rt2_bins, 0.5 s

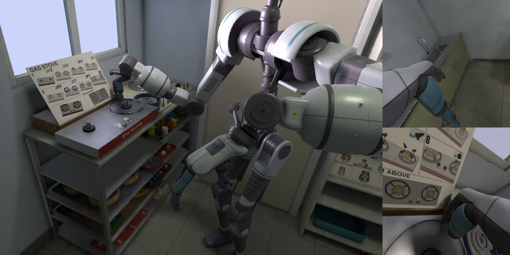R 518 -656 91, 2 11 -99, 17 -98 -10, 13, tips 21 41 153, 30 74 154, 5 75 154. L 520 422 292, 0 0 -100, -100 0 0, 119, tips 22 14 152, 30 -130 154, 6 -130 154. Base. Camera 776 829 755, -40 -77 -50, -90 42 7

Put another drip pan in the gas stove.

0 112 112 142 130 129 148 223 128 127 128 128 129 128 129 128 128 128 128 128 128 128 128 0 128 128 128 128 128 128 128 128 128 128 128 128
